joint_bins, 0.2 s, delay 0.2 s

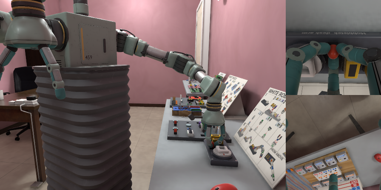R joints 101 80 -85 130 -123 126 125, 330 -381 349, 0 0 -100, 49 87 0, 142, tips 0 -82 147, 71 41 147, -71 41 147. L joints 68 31 -92 73 99 -84 34, 557 214 49, 1 -1 -100, -82 57 -1, 12, tips 0 14 145, 13 -7 145, -12 -6 146. Torso joints 422. Base. Camera 763 -601 413, -56 81 -18, 82 57 -2

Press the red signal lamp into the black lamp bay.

128 128 128 128 128 128 128 255 128 128 128 128 128 128 128 128 128 128 128 128 128 128 128 128 30 128 132 129 133 125 129 124 125 129 128 128 128 128
